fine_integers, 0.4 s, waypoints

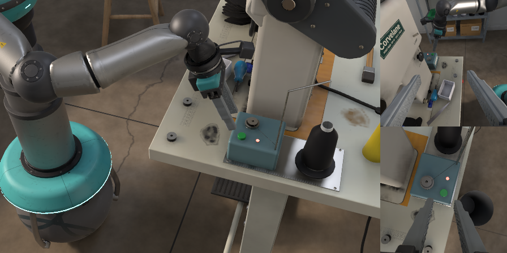R 584 -115 885, 38 8 -92, 17 -98 -1, 35. L 427 240 1127, 22 -81 -54, -97 -21 -8, 80. Camera 695 -782 1595, -19 64 -74, 95 30 1
58377,-11527,88476,-30206,-2618,-6165,3541,42656,24024,112676,18088,-15232,10597,8000

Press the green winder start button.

52991,-12457,91171,-30205,-2587,-6073,7991,42646,24005,112678,18095,-15237,10596,8000
